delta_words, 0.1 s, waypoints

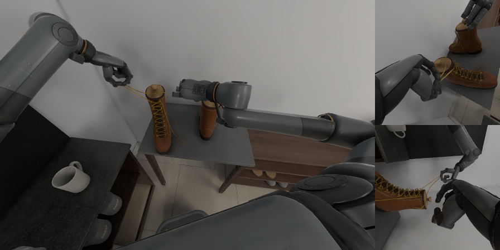R -15 310 429, -31 58 75, -93 -36 -10, 4, tips 17 32 107, 25 61 109, 6 44 75, -13 40 66. L -261 282 452, -1 100 0, -69 0 -73, 0, tips 17 -40 108, 24 -51 110, 6 -44 65, -13 -42 58. Base. Camera 630, 0 76 65, 100 0 0

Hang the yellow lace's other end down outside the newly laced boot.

R right 0 tipaway 0 open 1t500500500i500500500m500500500r500501500 L left 3 down 11 near 1 tipaway 0t501496498i499505496m500500500r500501500 B500500500
